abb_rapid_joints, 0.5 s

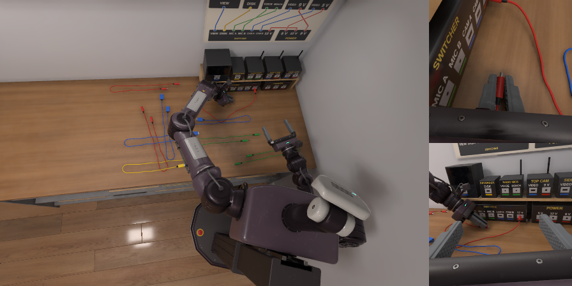R joints -12 18 -26 128 -5 -22 12, 489 1 189, 83 56 -9, 56 -83 0, 110. L joints 75 42 -100 56 -32 32 55, 671 225 20, 33 -62 -71, -88 -47 0, 11. Torso joints 642. Base. Camera -25 309 1149, 34 -4 -94, 22 -97 12
T_ROB_R: MoveAbsJ [-12.4,18.2,-26.3,127.8,-5.1,-22.4,11.8], vmax, fine, tool0;
T_ROB_R: g_MoveTo 110.0;
T_ROB_L: MoveAbsJ [75.3,42.2,-100.0,56.3,-32.1,32.2,54.5], vmax, fine, tool0;
T_ROB_L: g_MoveTo 10.6;
Set_torso [642.1];
Set_base [0.0,0.0,0.0];

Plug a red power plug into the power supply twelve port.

T_ROB_R: MoveAbsJ [-12.4,18.3,-26.3,127.9,-5.1,-22.4,11.8], vmax, fine, tool0;
T_ROB_L: MoveAbsJ [75.2,42.1,-100.1,56.3,-32.1,32.1,54.5], vmax, fine, tool0;
T_ROB_L: g_MoveTo 25.6;
